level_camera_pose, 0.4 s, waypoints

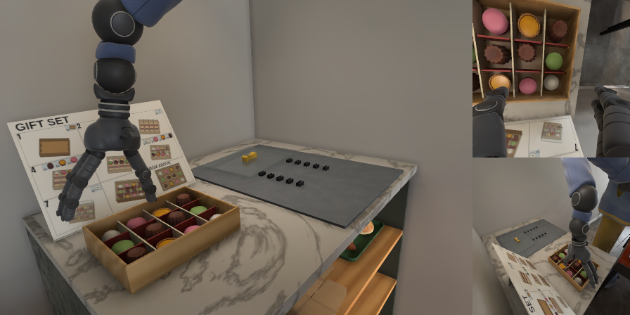R -281 261 567, -15 98 -15, -68 -21 -70, 152, tips 0 -92 177, 15 91 178, -15 90 179. Base. Camera 1225, -2 30 95, 100 6 0
R430565392485598485432479430152t500500500i500500500m500500500 B500500500

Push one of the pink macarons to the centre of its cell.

R421571385487598486432481429152t500500499i500499500m500499500
